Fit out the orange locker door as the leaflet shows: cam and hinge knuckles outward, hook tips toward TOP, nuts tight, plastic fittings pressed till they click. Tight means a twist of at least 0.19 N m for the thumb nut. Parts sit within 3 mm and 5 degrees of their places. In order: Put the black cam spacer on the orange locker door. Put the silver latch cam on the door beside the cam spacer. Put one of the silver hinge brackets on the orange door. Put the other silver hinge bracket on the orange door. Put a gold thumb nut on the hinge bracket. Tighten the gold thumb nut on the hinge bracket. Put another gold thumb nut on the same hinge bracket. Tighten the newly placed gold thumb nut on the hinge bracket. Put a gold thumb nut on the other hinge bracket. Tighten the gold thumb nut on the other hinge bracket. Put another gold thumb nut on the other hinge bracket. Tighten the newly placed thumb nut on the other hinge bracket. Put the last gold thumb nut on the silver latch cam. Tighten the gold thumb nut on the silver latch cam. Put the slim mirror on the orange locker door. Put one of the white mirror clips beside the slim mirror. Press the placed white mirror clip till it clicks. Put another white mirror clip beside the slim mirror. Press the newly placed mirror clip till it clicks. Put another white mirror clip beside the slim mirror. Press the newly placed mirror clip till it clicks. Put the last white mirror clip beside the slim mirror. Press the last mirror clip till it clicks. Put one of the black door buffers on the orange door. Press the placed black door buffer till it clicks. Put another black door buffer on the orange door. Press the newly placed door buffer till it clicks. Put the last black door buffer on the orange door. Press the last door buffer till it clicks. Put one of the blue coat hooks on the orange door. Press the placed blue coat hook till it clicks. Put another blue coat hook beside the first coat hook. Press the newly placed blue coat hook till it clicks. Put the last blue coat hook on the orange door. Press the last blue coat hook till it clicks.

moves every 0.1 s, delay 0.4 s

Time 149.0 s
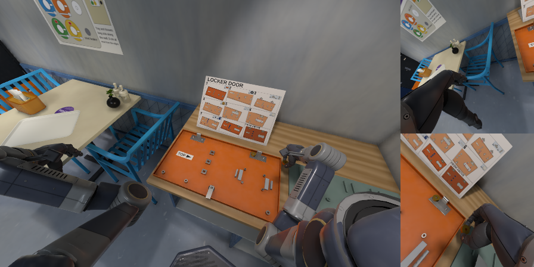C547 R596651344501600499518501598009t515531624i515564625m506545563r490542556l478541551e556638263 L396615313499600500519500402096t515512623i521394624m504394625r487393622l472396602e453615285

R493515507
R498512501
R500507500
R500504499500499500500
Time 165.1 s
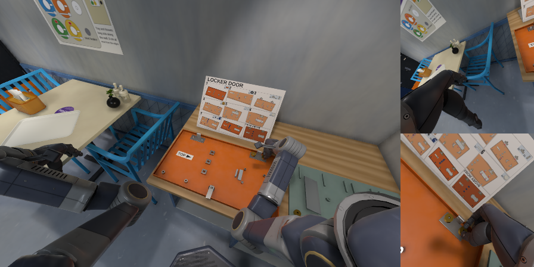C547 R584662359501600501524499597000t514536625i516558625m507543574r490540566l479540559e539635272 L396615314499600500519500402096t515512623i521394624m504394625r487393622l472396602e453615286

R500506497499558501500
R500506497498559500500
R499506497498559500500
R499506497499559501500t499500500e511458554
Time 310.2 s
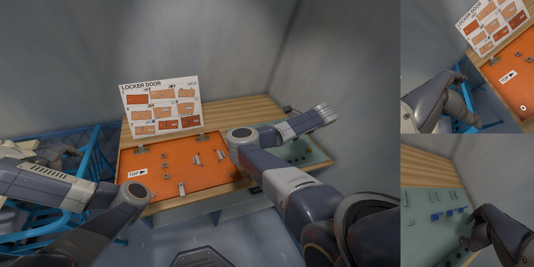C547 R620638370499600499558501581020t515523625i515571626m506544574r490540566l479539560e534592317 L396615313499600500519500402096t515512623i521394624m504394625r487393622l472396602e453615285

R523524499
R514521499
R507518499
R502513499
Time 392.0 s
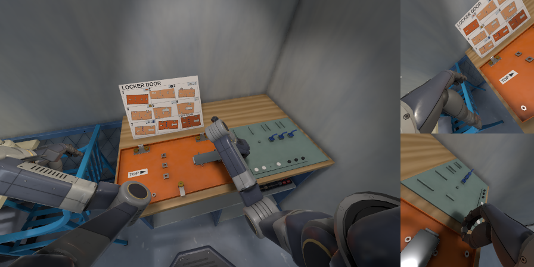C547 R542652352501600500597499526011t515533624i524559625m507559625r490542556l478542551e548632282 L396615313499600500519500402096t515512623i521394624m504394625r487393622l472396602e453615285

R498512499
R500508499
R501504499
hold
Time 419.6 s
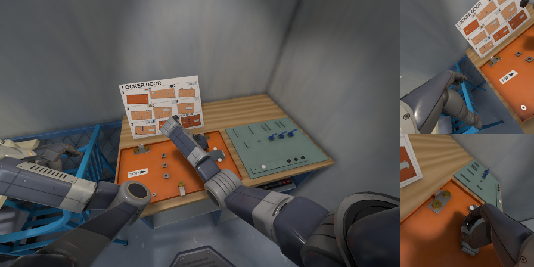C547 R500662367500600500597500526011t514533624i524559625m506557624r490543556l478542551e520615296 L396615313499600500519500402096t515512623i521394624m504394625r487393622l472396602e453614286

R502496498
R502496499
R502498500
R502501500t501507498i500497499m500498499
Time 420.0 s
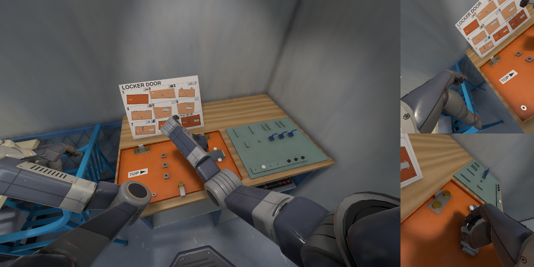C547 R500662366500600500597500526010t514533624i524559625m506557624r490543556l478542551e520615295 L396615313499600500519500402096t515512623i521394624m504394625r487393622l472396602e453615285

R502502499
R501503499
R501503499t501506498i499496499
hold
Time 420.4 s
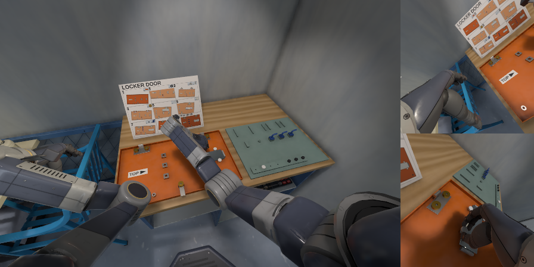C547 R501661366500600500597500526010t514533624i524560625m506557624r490543556l478542551e521615295 L396615313499600500519500402096t515512623i521394624m504394625r487393622l472396602e453614285

Rt501508498i499495499m500496499
Rt502510498
Rt502510497i499494498
R500501499m500496498
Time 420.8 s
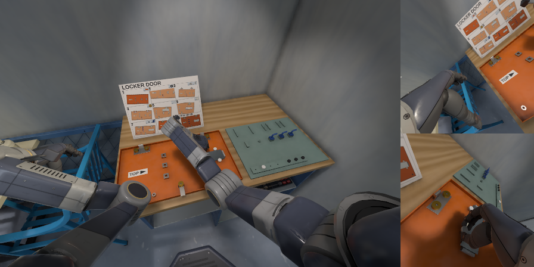C547 R501662367500600500597500526011t514533624i524560625m506558624r490543556l478542551e521615295 L396615313499600500519500402096t515512623i521394624m504394625r487393622l472396602e453614286

R500499499
R500496499
R499496498
R498498498
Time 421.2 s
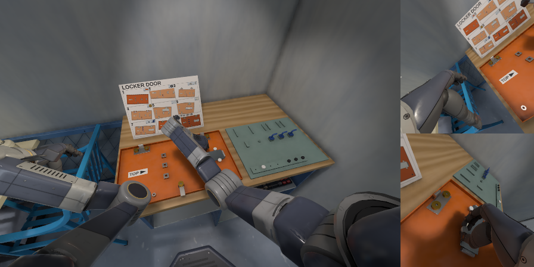C547 R501662367500600500597500526010t514533624i524559625m506557624r490543556l478542551e521615296 L396615313499600500519500402096t515512623i521394624m504394625r487393622l472396602e453615286

R499501498
R500502499
R501503499
R501502499
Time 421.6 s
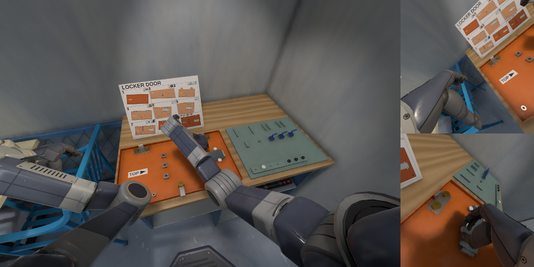C547 R501661366500600500597500526010t515533624i524559625m506557624r490543556l478542551e520615295 L396615313499600500519500402096t515512623i521394624m504394625r487393622l472396602e453614285

R501502499
hold
hold
R501499499
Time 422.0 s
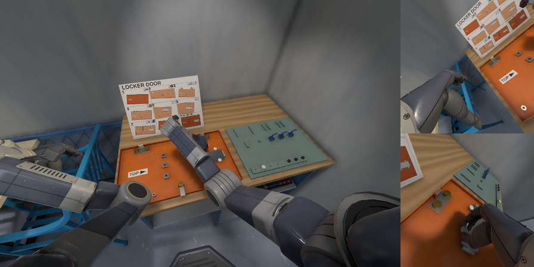C547 R500662366500600500597500526010t515533624i524559625m506557624r490543556l478542551e520615295 L396615313499600500519500402096t515512623i521394624m504394625r487393622l472396602e453614285

R501496499
R502496500
R503497501
R503500500
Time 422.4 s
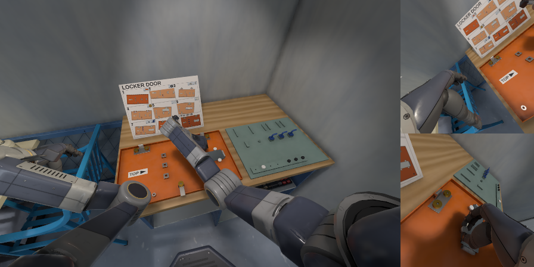C547 R500662366500600500597500526010t515533624i524559625m506557624r490543556l478542551e520615296 L396615313499600500519500402096t515512623i521394624m504394625r487393622l472396602e453614286

R502503500
R501504499
R501502499
R501502499
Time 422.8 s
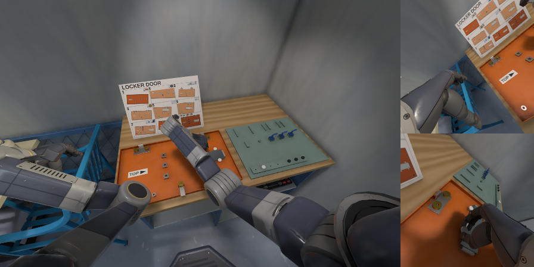C547 R500661366500600500597500526010t515533624i524559625m506557624r490543556l478542551e520615296 L396615313499600500519500402096t515512623i521394624m504394625r487393622l472396602e453614285

hold
hold
R501498499
R501496499
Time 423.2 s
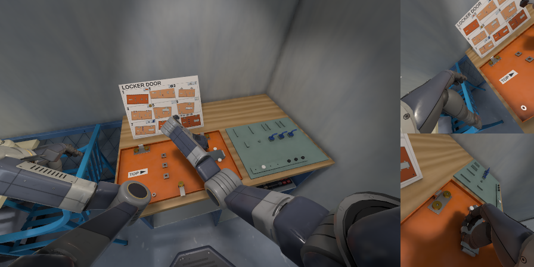C547 R501662367500600500597500526010t515533624i524559625m506557624r490543556l478542551e520615296 L396615313499600500519500402096t515512623i521394624m504394625r487393622l472396602e453614285

R501496497
R501498496
R501501496
R501502498
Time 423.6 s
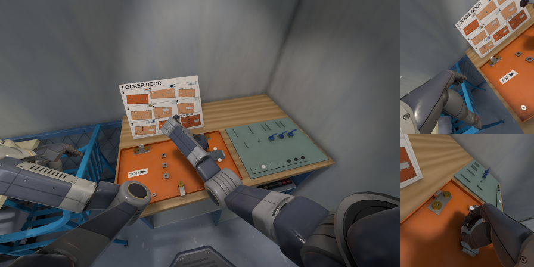C547 R501662367500600500597500526010t515533624i524559625m506557624r490543556l478542551e520615296 L396615313499600500519500402096t515512623i521394624m504394625r487393622l472396602e453614285

R501503499
R501503499
hold
hold
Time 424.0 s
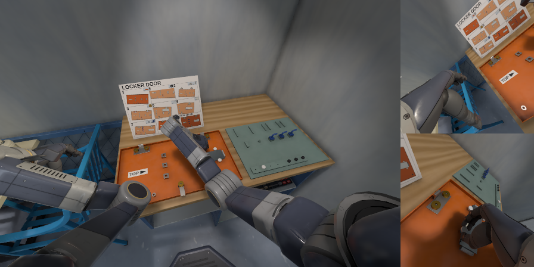C547 R501662366500600500597500526010t515533624i524559625m506557624r490543556l478542551e521616295 L396615313499600500519500402096t515512623i521394624m504394625r487393622l472396602e453614285

hold
R501500499t500505499i499497499m500499500
R501501499t499500500i500499500m500499500
Rt500499500i500502500m500501500
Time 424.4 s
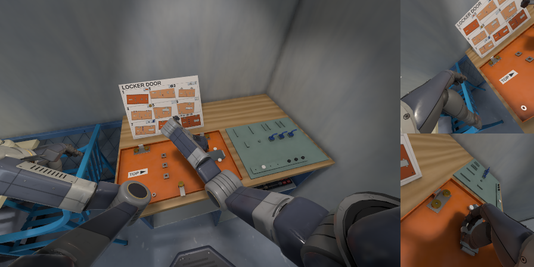C547 R501663366500600500597500526010t515533624i524559625m506557624r490543556l478542551e521616295 L396615313499600500519500402096t515512623i521394624m504394625r487393622l472396602e453614285

R501499499t500498500i500503500m500503500
R501493499t501497500i500504500m500504500
R500487498i500503500
R493489493i500503500m500504500r500498502l500499501
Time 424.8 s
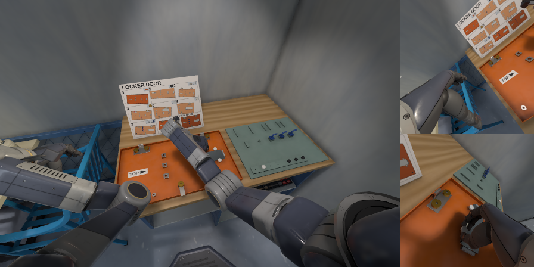C547 R501663366500600500597500526011t514532624i524560625m506557624r490543556l478542551e521616295 L396615313499600500519500402096t515512623i521394624m504394625r487393622l472396602e453614285

R487497488t500499500m500504500r500499504l501498505
R490504490t500499500i500502500m500504501l501499504
R497508495r500499506l501498504
R501510498t500499500l501499505
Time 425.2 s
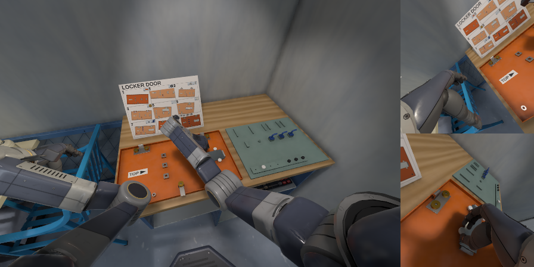C547 R501660365500600500597500526018t515529624i524564625m506561624r490543556l478542551e521616295 L396615313499600500519500402096t515512623i521394624m504394625r487393622l472396602e453614285

R502510497r500499505
R502513496i500501501r500500502l500500502
R502515496r500500501
R501515496i500502502
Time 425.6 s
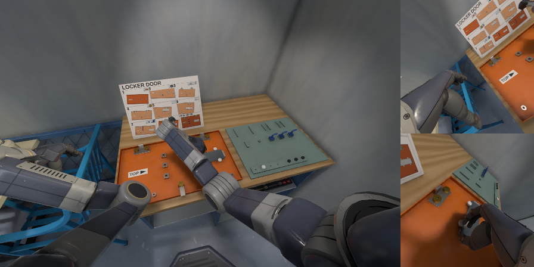C547 R497661362500600500597500526023t515528624i524566625m506566625r490541561l478540555e519616293 L396615313500600500519500402096t515512623i521394624m504394625r487393622l472396602e453614285

Ri500503502
hold
Ri500504502
R501512496t500499500i500506502m501501500
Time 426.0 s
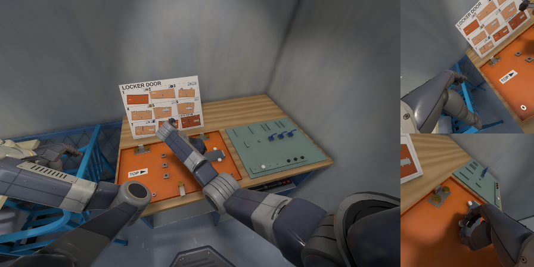C547 R497662363501600503597498525023t515528624i524564624m506566625r490540565l479539559e519616294 L396615314499600500519500402096t515512623i521394624m504394625r487393622l472396602e453615286

R500500498r500500501
R502488499i500506502m500501500l500500501
R513479497i500505501
R525476493i500499499
R542481489i500497499
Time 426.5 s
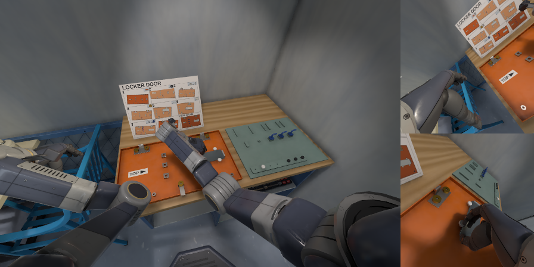C547 R497662363501600503597498526024t515527624i524565625m506566625r490540565l478539559e519616294 L396615314499600500519500402096t515512623i521394624m504394625r487393622l472396602e453615286

R555486487
R564492485
R567496484
R568498483
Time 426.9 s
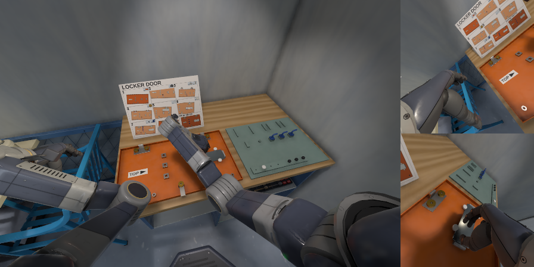C547 R504654360500600501597500526027t515527624i524569626m506567625r490540566l478539560e526621291 L396615313500600500519500402096t515512623i521394624m504394625r487393622l472396602e453614285

R568500483500501499500
R565501484
R561503485
R555507487
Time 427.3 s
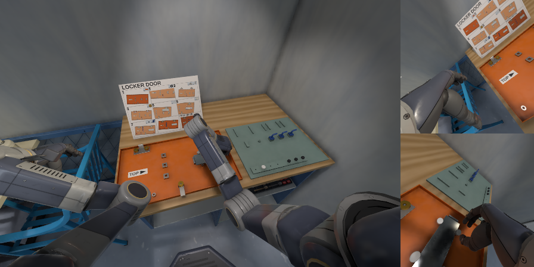C547 R532651354499600500597500526026t515527624i524568626m506567625r490540566l478539560e540632281 L396615313499600500519500402096t515512623i521394624m504394625r487393622l472396602e453614285

R548511489
R539513490
R532513492
R521515494
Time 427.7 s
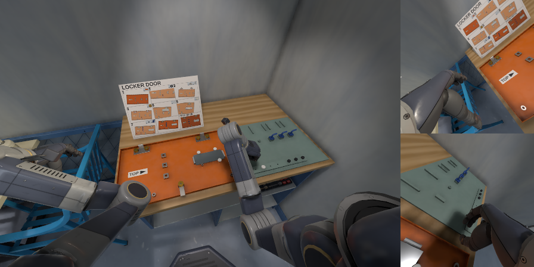C547 R557652348500600500597500525026t515527624i524568626m506567625r490540566l478539560e547636273 L396615313499600500519500402096t515512623i521394624m504394625r487393622l472396602e453614286

R511516496
R504512498
R501508499
hold
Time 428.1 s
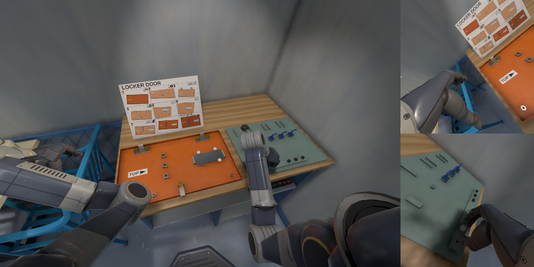C547 R576657344500600500597500525026t515527624i524568626m506567625r490540566l478539560e551638265 L396615313499600500519500402096t515512623i521394624m504394625r487393622l472396602e453614286

hold
hold
hold
hold
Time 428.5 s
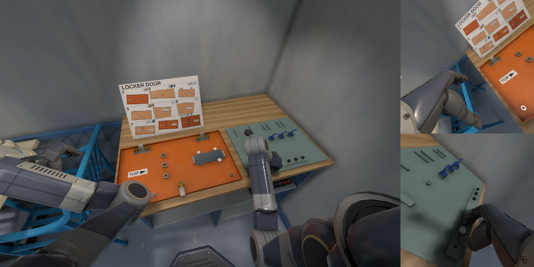C547 R579663343500600500597500525026t515527624i524567626m506567625r490540566l478539560e551638262 L396615313499600500519500402096t515512623i521394624m504394625r487393622l472396602e453614286

R499500499
hold
hold
hold
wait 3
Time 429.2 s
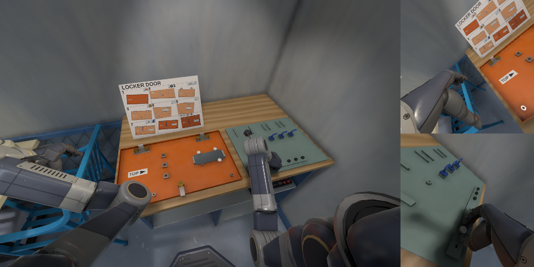C547 R578663343500600500597499525026t515527624i524567626m506567625r490540566l478539560e551638262 L396615313499600500519500402096t515512623i521394624m504394625r487393622l472396602e453614286

R499500501
R498500503500501501500
hold
R500500500500500500500
hold
R500500499
Rt500503501i500495500m500496500
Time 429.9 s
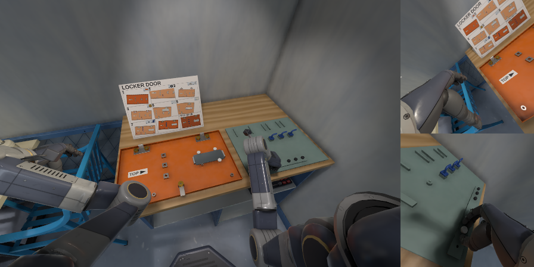C547 R578663344500600500597500524026t515527624i524567626m506567625r490540566l478539560e551638263 L396615313499600500519500402096t515512623i521394624m504394625r487393622l472396602e453614286

Rm500495500
Rt500504500i500494500m500495500
Rt500506500i500495500m500495500
Rt501505498i500498499m500499499l501500499
Rt501510497i499496498m500496498r500500498l501501498
Rt501514496i499494498m500495498r500500497l501500497
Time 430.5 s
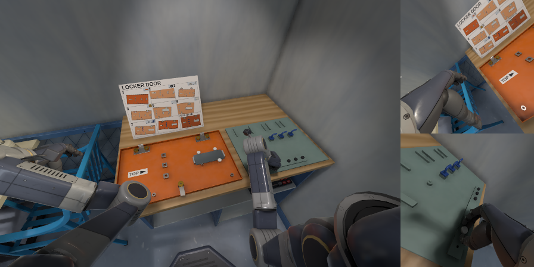C547 R578663344500600500597500524020t515528625i524563626m506563625r490540566l478539560e551638263 L396615313499600500519500402096t515512623i521394624m504394625r487393622l472396602e453614286

Rt501512497m500494498r500500497l501500497
R500500499t501510497r500500497l501500497
Ri499494498r500500497
Rr500500497l500500498
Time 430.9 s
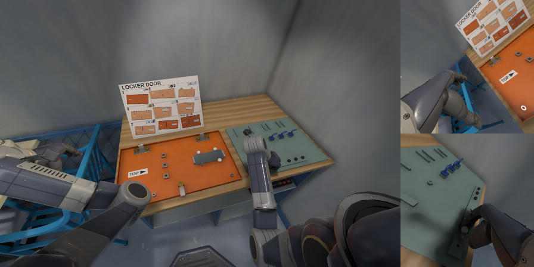C547 R578663344500600500597500524013t515533624i524560625m506561625r490540566l479539559e551638263 L396615313499600500519500402096t515512623i521394624m504394625r487393622l472396602e453614286

Rr500500497l500500498
hold
R500499499r500501497l500501498
R500494499
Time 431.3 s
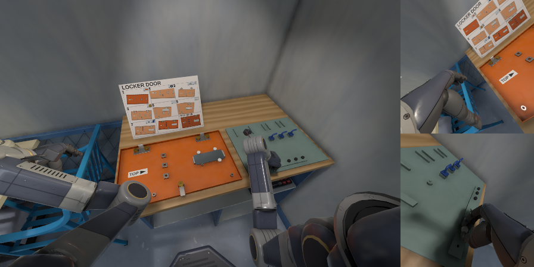C547 R578663344500600500597500524011t515534624i524560625m506560625r490540562l479539555e551638263 L396615313499600500519500402096t515512623i521394624m504394625r487393622l472396602e453614286

R498488500
R488483500r500501499l500501499
R474480501
R457478502
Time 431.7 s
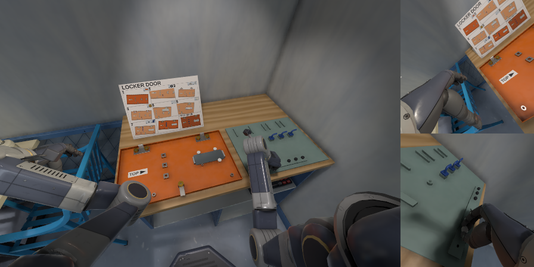C547 R578662344500600500597500524011t515534624i524560625m506560625r490541558l479540552e551638263 L396615313499600500519500402096t515512623i521394624m504394625r487393622l472396602e453614285

R445480503r499501499l500501499
R443487503
R445494503
R446498503e477492514
